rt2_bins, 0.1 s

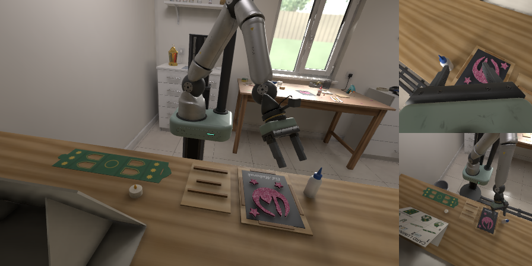R 469 374 122, 58 43 -69, 59 -81 0, 80. Base. Camera 951 149 422, -88 -10 -46, -15 99 7

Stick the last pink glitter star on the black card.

1 128 128 128 128 128 128 70 128 128 128
